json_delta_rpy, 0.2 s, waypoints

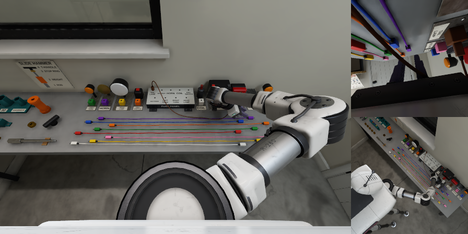R 688 -357 854, 0 -82 -57, 100 0 0, 24. Base. Head 0 55. Camera 243 0 1450, 57 0 -82, 0 -100 0

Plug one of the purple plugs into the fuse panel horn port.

{"arm": {"position": {"x": 0.0, "y": 2.0, "z": -4.0}, "rotation": {"roll": -0.3, "pitch": 0.1, "yaw": 0.3}}, "base": {"forward": 0.0, "left": -0.5, "turn_left": 0.0}, "head": {"pan": -0.1, "tilt": 0.0}}
